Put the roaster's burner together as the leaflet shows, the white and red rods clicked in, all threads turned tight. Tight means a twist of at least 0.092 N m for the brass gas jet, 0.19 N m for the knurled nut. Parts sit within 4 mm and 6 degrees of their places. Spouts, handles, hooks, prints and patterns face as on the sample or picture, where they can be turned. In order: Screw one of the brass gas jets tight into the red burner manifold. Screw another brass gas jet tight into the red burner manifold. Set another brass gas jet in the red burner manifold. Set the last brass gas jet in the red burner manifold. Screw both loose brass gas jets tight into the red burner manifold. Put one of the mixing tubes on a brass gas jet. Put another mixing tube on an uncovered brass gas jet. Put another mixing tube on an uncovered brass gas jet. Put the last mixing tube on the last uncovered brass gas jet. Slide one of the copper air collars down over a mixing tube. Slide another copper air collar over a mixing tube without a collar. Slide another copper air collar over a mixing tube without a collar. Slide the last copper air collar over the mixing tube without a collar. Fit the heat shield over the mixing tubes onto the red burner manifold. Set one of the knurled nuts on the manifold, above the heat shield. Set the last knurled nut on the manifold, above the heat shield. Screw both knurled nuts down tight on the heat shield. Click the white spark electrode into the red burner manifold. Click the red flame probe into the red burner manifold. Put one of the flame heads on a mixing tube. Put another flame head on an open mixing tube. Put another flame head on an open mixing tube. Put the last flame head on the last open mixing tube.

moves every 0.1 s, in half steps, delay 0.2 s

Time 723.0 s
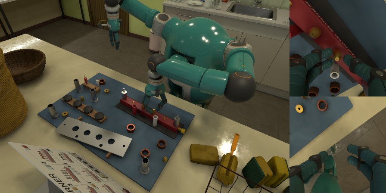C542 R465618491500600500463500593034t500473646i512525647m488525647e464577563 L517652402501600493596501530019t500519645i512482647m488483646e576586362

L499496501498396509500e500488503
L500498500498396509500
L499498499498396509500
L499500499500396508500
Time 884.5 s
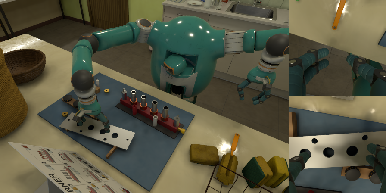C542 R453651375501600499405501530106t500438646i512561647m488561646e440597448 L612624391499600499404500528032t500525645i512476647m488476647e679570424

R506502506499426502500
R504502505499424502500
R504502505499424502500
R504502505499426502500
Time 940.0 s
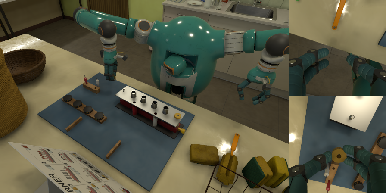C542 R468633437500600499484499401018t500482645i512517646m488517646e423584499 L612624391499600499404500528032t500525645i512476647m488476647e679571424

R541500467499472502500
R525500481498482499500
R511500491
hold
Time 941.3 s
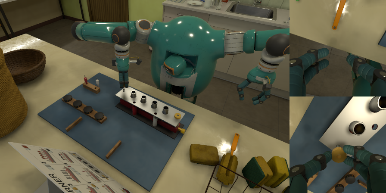C542 R480635427499600499513499401018t500482645i512517646m488517646e426593475 L612624391499600499404500528032t500525645i512476647m488476647e679571424

R500512500
R500510500
R500510500
R500512500
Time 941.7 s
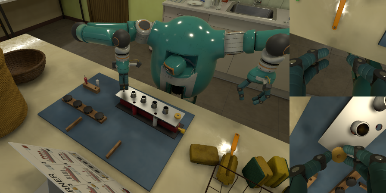C542 R480639427499600498513498401018t500482645i512517646m488517646e425595476 L612624391499600499404500528032t500525645i512476647m488476647e679571424

R500516500
R500514500
R500508500
R500504500
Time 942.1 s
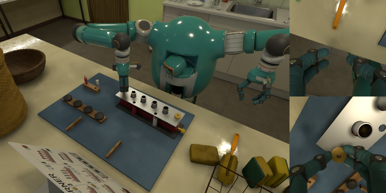C542 R480642427499600498513498401018t500482645i512517646m488517646e425596476 L612624391499600499404500528032t500525645i512476647m488476647e679571424

hold
hold
R500500500498544499500
R502500501499588497500
R500500500501604498500e501486503
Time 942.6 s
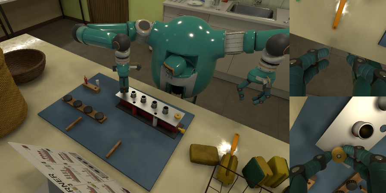C542 R480642427499600498513498401018t500482645i512517646m488517646e425597476 L612624391499600499404500528032t500525645i512476647m488476647e679571424

R500500500501606498500
R500500500501606498500
R500502500502604497500
R500500500501604498500
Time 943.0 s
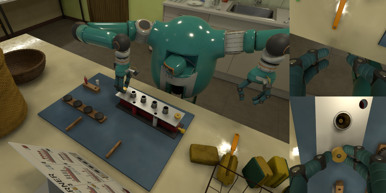C542 R480642427500600499444499417018t500482645i512517646m488517646e425595476 L612623391499600499404500528032t500525645i512476647m488476647e679570424

R500500500500604500500
R498500499500604500500e502486501
R498500499500604500500
R498500499500604500500
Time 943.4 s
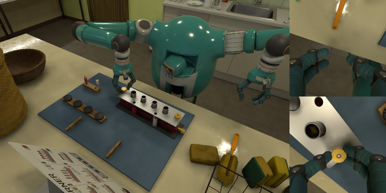C542 R480643427500600499402500480018t500482645i512517646m488517646e425594476 L612624391499600499404500528032t500525645i512476647m488476647e679570424

R497500501500604500500
R497502501500604500500
R497502501500604500500
R497500501500604500500
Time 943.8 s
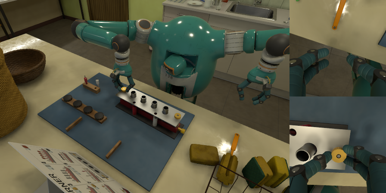C542 R480643426500600499417501555018t500482645i512517646m488517646e426592476 L612624391499600499404500528032t500525645i512476647m488476647e679571424

R497500501500604500500e499488504
R497502501500604500500
R499502502500604500500
R498500503500604500500
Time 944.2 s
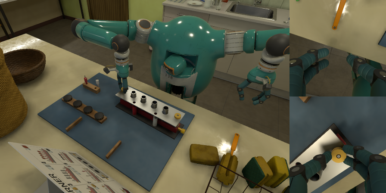C542 R480643426500600500480501598018t500482645i512517646m488517646e426590477 L612624391499600499404500528032t500525645i512476647m488476647e679571424

R498500503500604500500
R498502503500604500500e500488507
R498502503500604500500
R498500503500604500500
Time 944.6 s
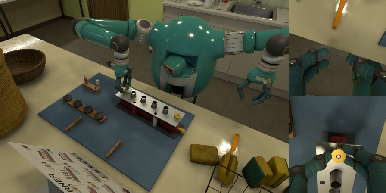C542 R480643427500600500555500584017t500482645i512516646m488517646e426589477 L612624391499600499404500528032t500525645i512476647m488476647e679571424

R499500502501604498500
R499502502500604500500
R499502502500596500500
R499500502500560500500
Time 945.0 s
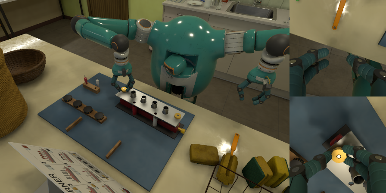C542 R480643427501600500598499520017t500482645i512516646m488517646e426587478 L612624391499600499404500528032t500525645i512476647m488476647e679570424

R499500502500522500500
hold
hold
R499502502500500500500t500508497i500494498m500493498
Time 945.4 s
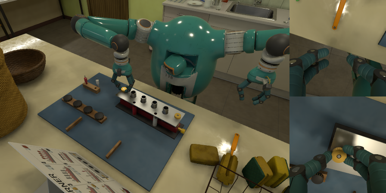C542 R480643427501600500597499474017t500482645i512516646m488517646e426587479 L612624391499600499404500528032t500525645i512476647m488476647e679570424

Rt500503499i500498499m500498499
Rt500499500i500501500m500501500
Rt500498500i500502500m500502500
Rt500496500i500503500m500503500
R500500500t500496500i500503500m500503500
Ri500503500m500503500
hold
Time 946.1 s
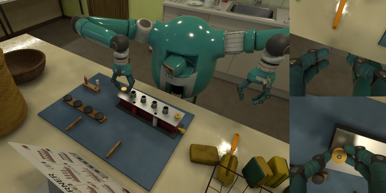C542 R479643427501600500596499474023t500480645i512519646m488520646e426587479 L612624391499600499404500528032t500525645i512476647m488476647e679570424

R500498500500498500500t500499500i500502500 L498500499500498500500
R500492500500484500500t500499500 L491500499500488500500
R500486500500466500500t500498500m500501500 L479498498500476500500
R499490497500436500500i500501500e500494500 L462496496500458500500
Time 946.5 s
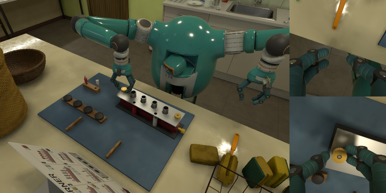C542 R479643427501600500597499474028t500477645i512522646m488523646e426587479 L611623391499600499404500527032t500525645i512476647m488476647e679570424

R499494497500410500500 L448496494500440500500
R499496497500398500500 L440496493500430500500
R501498498500396500500 L436496495500426500500
R501498498500396500500 L436498495499424502500e446476461
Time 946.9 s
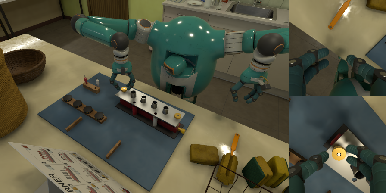C542 R479640427501600500596500529031t500475645i512523646m488524646e426586478 L602623390500600499400500490032t500525645i512476647m488476647e674568418

R501498498500394500500 L436500495499422502500e446470469
R503498499500394500500 L435500493502422501500
R503496499498394499500 L435498493502424501500
R503498499500394500500e498504499 L435500493500424500500
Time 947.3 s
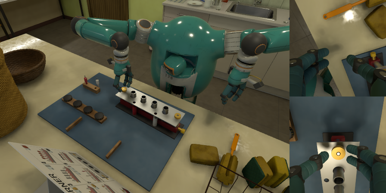C542 R480640427500600500547500588031t500475645i512524646m488524646e426588477 L588622389499600499422499438032t500525645i512476647m488476647e662562409

R502498501500394500500 L436500495499422502500
R502498501500394500500 L436500495499422502500
R502500501500394500500 L437502494500424500500e434476484
R502500501500394500500 L435504493500424500500e433474489
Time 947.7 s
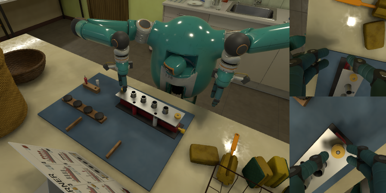C542 R480639427501600500479500598031t500475645i512524646m488524646e426589477 L575622388499600500462499408032t500525645i512476647m488476647e649557403

R502500501498394499500 L434504494499424502500e435480490
R502502501498394499500e499504502 L437510494500424500500e435484493
R501500503499394502500 L438516495500422500500
R499500502499394502500 L440522496499424502500
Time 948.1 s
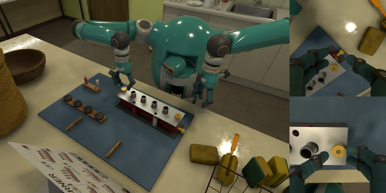C542 R480639427501600499410501544031t500475645i512524646m488524646e426592476 L559623386499600500525500403032t500525645i512476647m488476647e634553400

R499502502500394500500 L446526495499426502500
R499502502500394500500 L453526495502436501500
R499502502500394500500 L462522496502448501500
R500502500500394500500e499504502 L473518497500462500500
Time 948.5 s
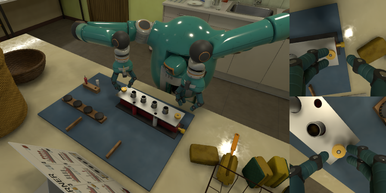C542 R480640427501600499406500467031t500475645i512524646m488524646e425593476 L547628385499600500573500432032t500525645i512476647m488476647e620551399

R498502499500394500500 L482510498499474502500
R497502501500394500500
R499504502500394500500 L497502501500496500500
R500502500500394500500 L500500500
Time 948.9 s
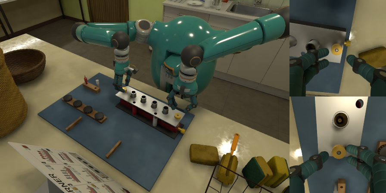C542 R480640427501600499450500414031t500475645i512524646m488524646e425595476 L541631384499600500588501452032t500525645i512476647m488476647e612551399

R498504499500398500500
R498510499500422500500
R500514500500452500500
R500510500499476502500
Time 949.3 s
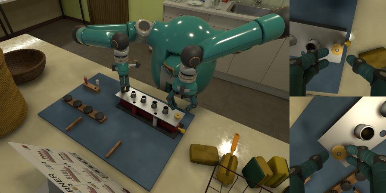C542 R480641427501600500532499405031t500475645i512524646m488524646e425598476 L541632384499600500589501454032t500525645i512476647m488476647e611551399

hold
R500500500500500500500
hold
L500502500
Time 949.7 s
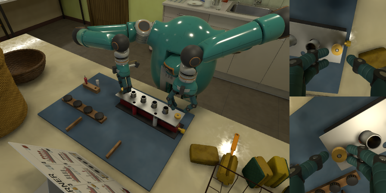C542 R480643427500600499547499412031t500475645i512524646m488524646e425600476 L541631384499600500589501453032t500525645i512476647m488476647e612551399

L500512500
L500524500
L500538500
L500548500500502500500
L500540500
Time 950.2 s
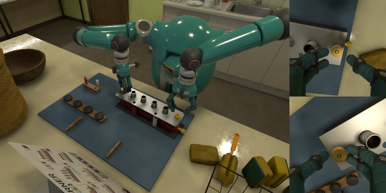C542 R480643427500600499547499412031t500475645i512524646m488524646e425600476 L541634384499600500589501454032t500525645i512476647m488476647e611552398

L500524500
L500512500
L500504500502500501500
hold
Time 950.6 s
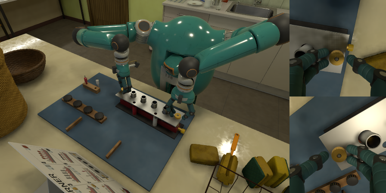C542 R480643427500600499547499412031t500475645i512524646m488524646e425600476 L541642384499600500588501453032t500525645i512476647m488476647e610555396

hold
Rt500503500i500496500m500496500 Lt500496500i500504500m500504500
Rt500511500i500489500m500488500 Lt500488500i500512500m500512500
Ri500489500 Lt500488500i500512500m500512500
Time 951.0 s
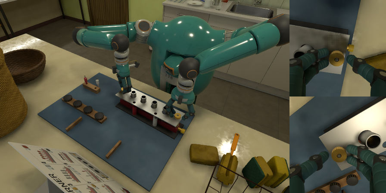C542 R480643427500600499547499412031t500475645i512523646m488524646e425600476 L541643384499600501588501453032t500525645i512476647m488476647e610555396

Rt500505500i500497500m500497500 Lt500498499i500502499m500502499
Rt500500499i500499499m500500499 Lt500495497i500502498m500504498
Rt500504497i500496497m500497497 Lt500491495i500505496m500507496
R500502500500508500500t500507496i500493497m500494497e498494503 L500500500500506500500t500490496i500506497m500508497
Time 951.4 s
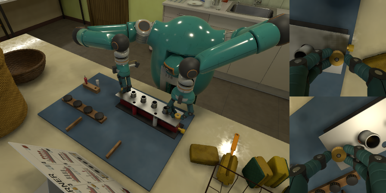C542 R480642427500600499547499412020t500481646i512519647m488518647e425600475 L541643384499600501588502453020t500519646i512482647m488481647e610555396

R500500500500542500500e499488504 L498498499500542500500t500490496i500507498m500509497
R501500503500580500500t500509497i500492498m500492498 L498498499500582500500
R502500501500600500500 L498498499499600502500
R502500501500602500500 L498500499499602502500e507516490
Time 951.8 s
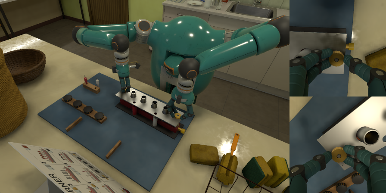C542 R480643427500600499526499404019t500482644i512518646m488518646e425599476 L541643384499600501576501435019t500518645i512483646m488482646e610556395

R502500501500602500500 L497500501499602502500
R502500501501602498500 L497498501500602500500
R500500500501604498500e501486503 L497498501500602500500
R500500500500604500500 L497500501499602502500
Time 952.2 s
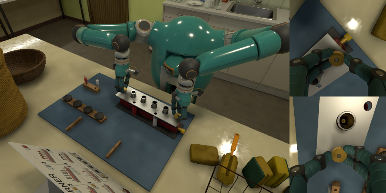C542 R480643427500600499452499412018t500482644i512518646m488517646e425598476 L541643384499600501509501400018t500518645i512483646m488482646e612560392

R502500501500602500500 L497498501499604502500
R500500500500602500500 L496498502499604502500
R500500500500602500500 L496500502499602502500
R500500500500602500500 L498500503499602502500e502514494
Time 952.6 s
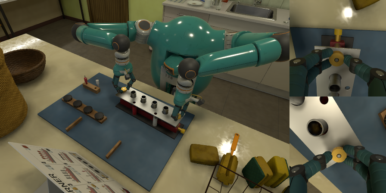C542 R480643427500600499404500471018t500482644i512518646m488517646e425595476 L540643384499600501437500423018t500518645i512483646m488482646e613566390

R500500500501602498500 L498500503500602500500
R500500500501604498500e501488503 L498500503500602500500
R500500500500604500500 L498500503499602502500
R500500500500602500500 L499500504499604502500
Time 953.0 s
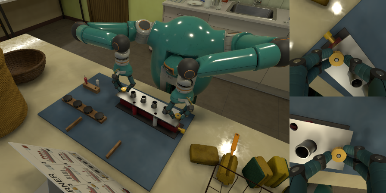C542 R480643427501600500411501546018t500482644i512518646m488517646e425594476 L540643384499600501401499488018t500518645i512483646m488482646e614570388

R500500500500602500500 L501500503500604500500
R499500502500602500500 L501500503500602500500e503514495
R499500502500602500500 L501500503502602501500
R499500502500604500500 L501500503501602503500
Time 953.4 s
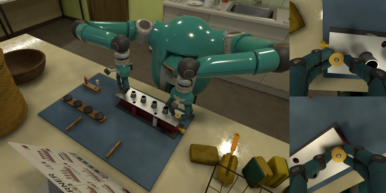C542 R480643426500600500469501595018t500482645i512518646m488517646e425593476 L540643384499600501421499561018t500518645i512483646m488482646e615574386

R497500501500604500500e502486504 L501500503499602502500
R497500501500602500500 L502500501500604500500
R499500502500602500500 L502500501500604500500
R499500502500602500500 L502500501500602500500e502508497
